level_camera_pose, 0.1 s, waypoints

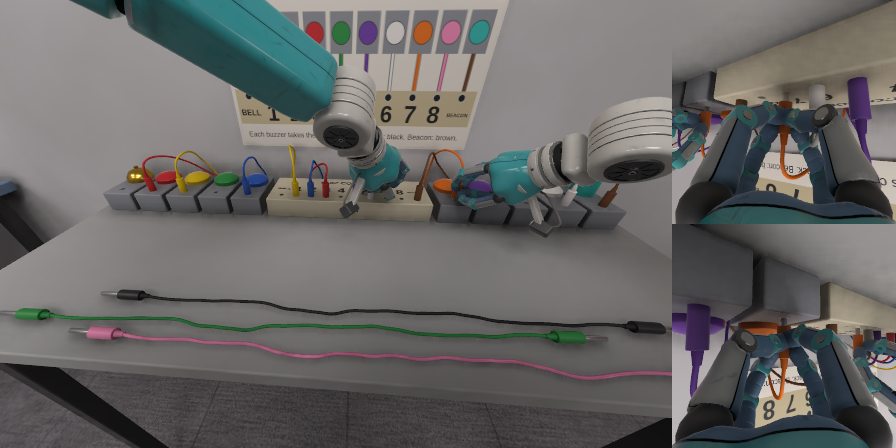R 242 211 412, -39 62 68, -84 -55 3, 4, tips 0 -3 119, 6 0 121, 0 15 121, -15 0 121. L 98 208 423, 41 73 55, -86 51 -3, 5, tips 0 4 120, 5 0 120, 0 -14 120, -15 0 121. Base. Head 0 35. Camera 279, 0 57 82, 100 0 0
R561553353461562568416445503004t500500500i500500500m500500500r500500500 L524552356541573555414551497005t500500500i500500500m500500500r500500500 B500500500 E500500

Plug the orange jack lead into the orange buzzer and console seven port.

R561557353462563567416445504000t500517486i470500473m500470477r529500477 L524556355540573555414550496000t500480484i470500473m500530477r532500476 E501500
